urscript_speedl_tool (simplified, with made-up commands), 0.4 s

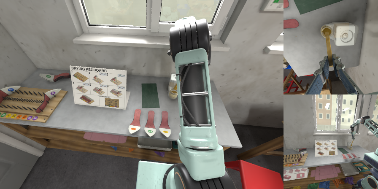R 296 496 635, 31 95 0, 1 -1 100, 13. Base. Head 6 49. Camera 757, 0 75 66, 100 0 0

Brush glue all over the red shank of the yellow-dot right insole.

speedl(in_tool([-0.002, -0.002, -0.019, 0.00, -0.02, 0.00]), a=5)
rq_move(239)
set_base([0.000, 0.000, 0.000])
set_head([0.00, 0.00])
